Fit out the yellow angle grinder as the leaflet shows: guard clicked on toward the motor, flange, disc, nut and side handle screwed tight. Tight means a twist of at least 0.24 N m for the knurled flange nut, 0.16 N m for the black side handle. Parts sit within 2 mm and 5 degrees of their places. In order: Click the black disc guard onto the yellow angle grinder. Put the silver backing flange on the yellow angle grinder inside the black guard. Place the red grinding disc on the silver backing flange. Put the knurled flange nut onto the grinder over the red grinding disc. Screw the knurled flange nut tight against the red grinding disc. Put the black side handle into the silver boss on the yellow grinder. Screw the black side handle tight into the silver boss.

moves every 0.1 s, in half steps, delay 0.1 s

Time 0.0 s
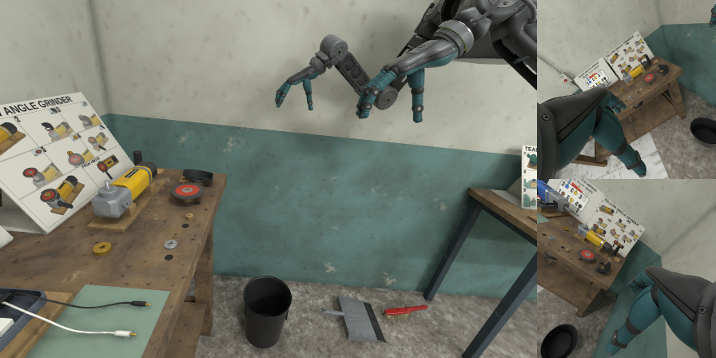C524 R526535486500600500400500501096t515488623i521606624m504606625r487607622e621521531 L562519381500600500600500500096t515512623i521394624m504394625r487393622e659514349

hold
B501500502
B503500509
B507500518
B511500528
B515500537
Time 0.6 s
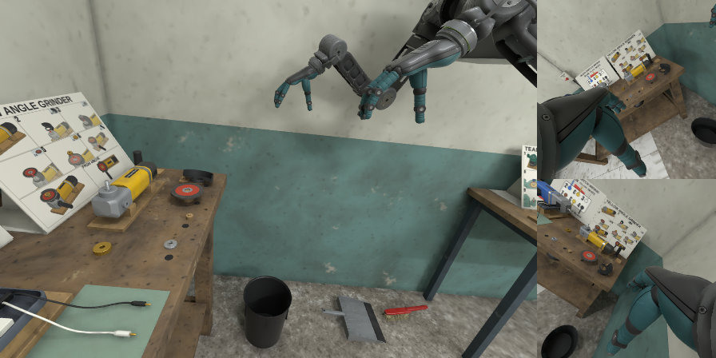C524 R525535483500600500400500499096t515488623i521606624m504606625r487607622e619521530 L563519379500600500600500502096t515512623i521394624m504394625r487393622e661514349

B518499545
B522498553
B525497560
B528496567
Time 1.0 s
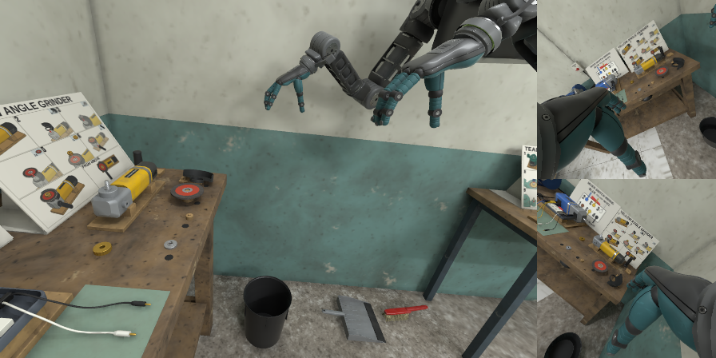C524 R515535466500600500401501487096t515488623i521606624m504606625r487607622e603521524 L566519368500600500599500514096t515512623i521394624m504394625r487393622e666514350

B531494573
B534492579
B535490582
B536487585
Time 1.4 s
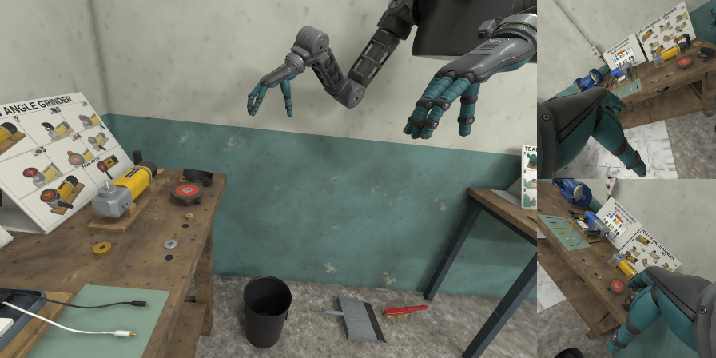C524 R503535438500600500405501467096t515488623i521606624m504606625r487607622e577521513 L573519352500600500594500534096t515512623i521394624m504394625r487393622e675514355

B536484587
B536482588
B534480588
B532478587
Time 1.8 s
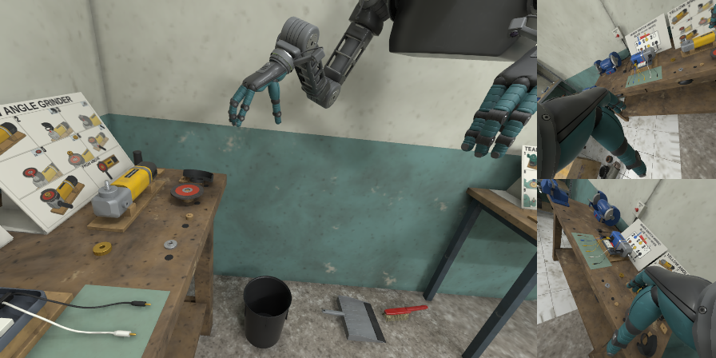C524 R496535406500600501416501445096t515488623i521606624m504606625r487607622e549521496 L584519339499600500583500555096t515512623i521394624m504394625r487393622e682515366

B530477584
B528477581
B524476577
B520477572
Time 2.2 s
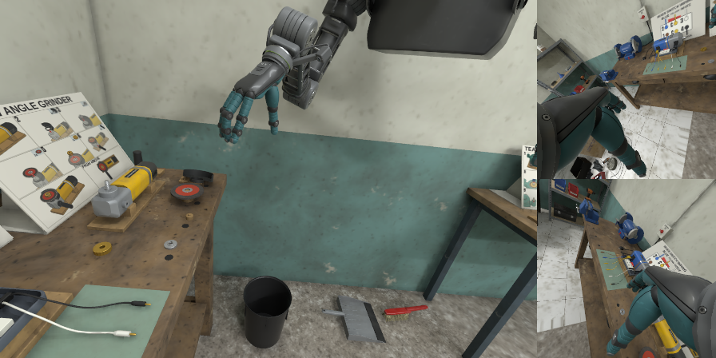C524 R496535376500600501432501427096t515488623i521606624m504606625r487607622e526521477 L597519333499600500568500574096t515512623i521394624m504394625r487393622e687515382

B517479566
B515481559
B512482552
B509485543
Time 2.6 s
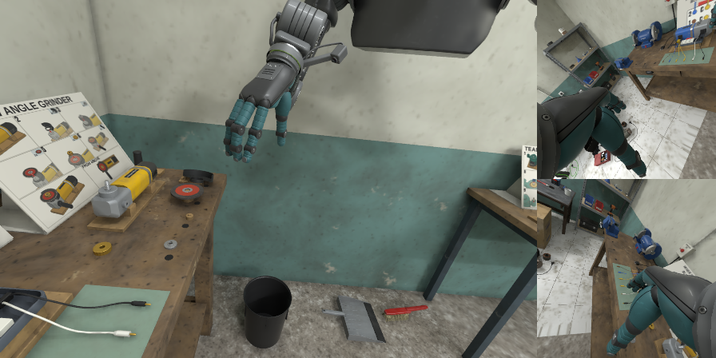C524 R501535356500600501447501415096t515488623i521606624m504606625r487607622e512521461 L609519333499600500553500585096t515512623i521394624m504394625r487393622e688514399

B507488535
B505491525
B502494516
hold
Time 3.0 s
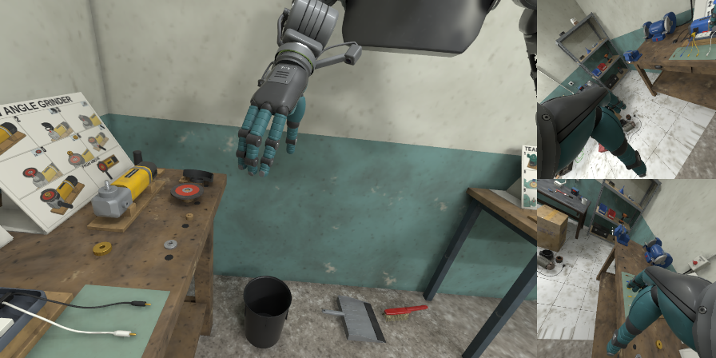C524 R506535347500600501456500410096t515488623i521606624m504606625r487607622e506521452 L616519334499600500543500590096t515512623i521394624m504394625r487393622e687514408

hold
hold
hold
hold
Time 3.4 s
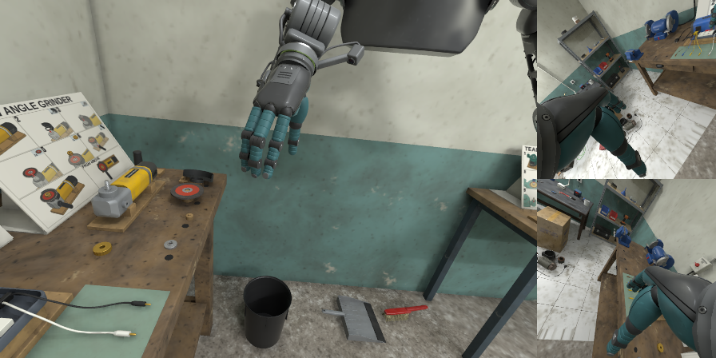C524 R507535346500600500457500410096t515488623i521606624m504606625r487607622e506521452 L617519335500600500542500591096t515512623i521394624m504394625r487393622e687514409

hold
hold
R500508500e500508500 L500508500e500508500
R500522500e500522500 L500522500e500522500
R500538500e500538500 L500538500e500538500
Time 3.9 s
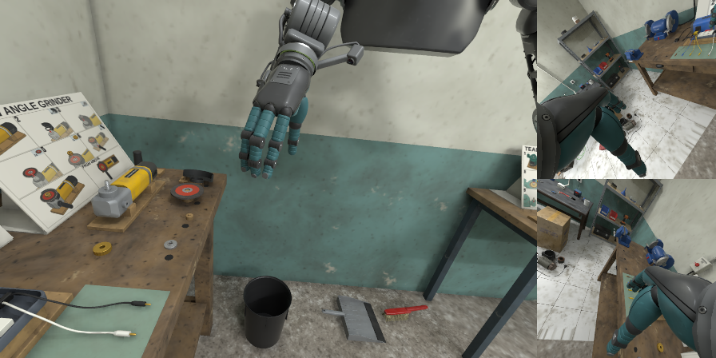C524 R507535346500600500457500410096t515488623i521606624m504606625r487607622e506522452 L617519335500600500542500591096t515512623i521394624m504394625r487393622e687515409

R500548500e501546501 L500548500e500544503
R500554500e501546504 L500556500e501546507
R500554500e501546504 L500554500e501544507
R500548500e500544503 L500548500e500544503
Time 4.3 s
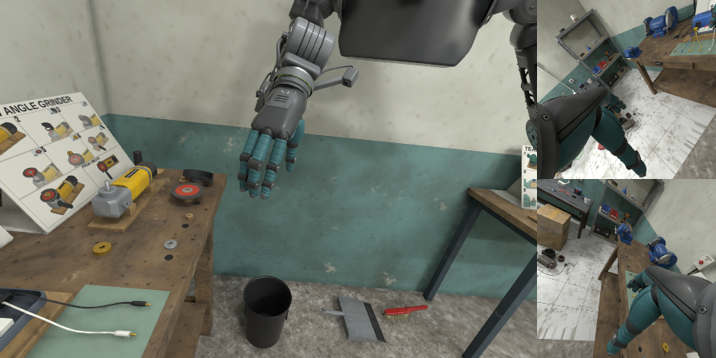C524 R507545346500600500457500410096t515488623i521606624m504606625r487607622e506530452 L617528335500600500542500591096t515512623i521394624m504394625r487393622e687523410

R500542500e500544500 L500542500e500544500
R500540500e500544500 L500540500e501544499
R500544500e500544500 L500542500e501544499
R500544500e500544500 L500542500e499544499
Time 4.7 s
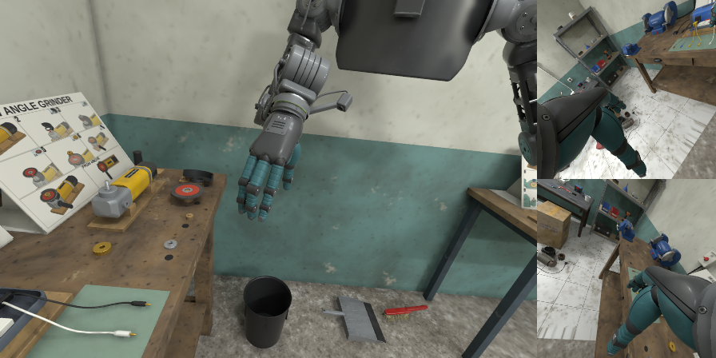C524 R507554346500600500457500410096t515488623i521606624m504606625r487607622e506539452 L617538335500600500542500591096t515512623i521394624m504394625r487393622e687532411

R500544500e500544500 L500544500e500544500
R500542500e500544500 L500542500e499544499
R500534500e499542496 L500534500e499544493
R500518500e497530494 L500518500e499532490
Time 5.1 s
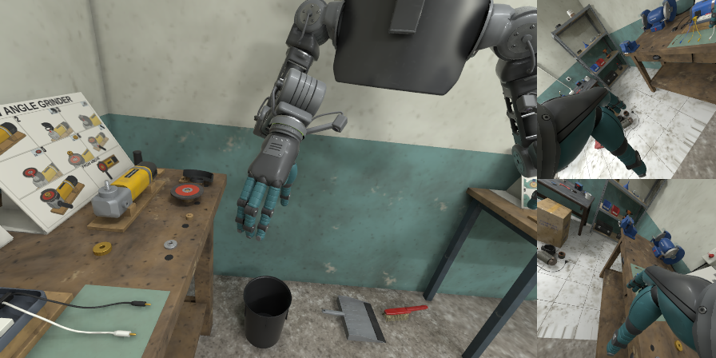C524 R507563346500600500457500410096t515488623i521606624m504606625r487607622e506548452 L617547335500600500542500591096t515512623i521394624m504394625r487393622e687541411

hold
hold
hold
hold
